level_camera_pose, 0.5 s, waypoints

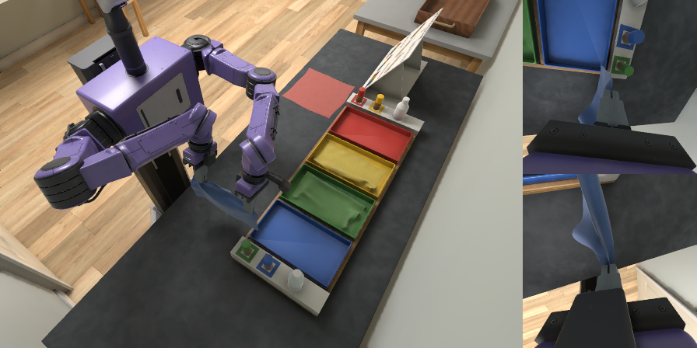R -207 795 530, -15 97 -21, -55 -26 -79, 2. L -54 796 424, -15 97 -22, -55 -26 -79, 2. Base. Camera 1800, -2 83 56, 100 3 0
R448699383485597479445474421002 L486699356485597478445474421002 B500500500

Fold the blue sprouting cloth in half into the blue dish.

R448699383485597479445474421000 L487699356485597478445474421000 B580500500
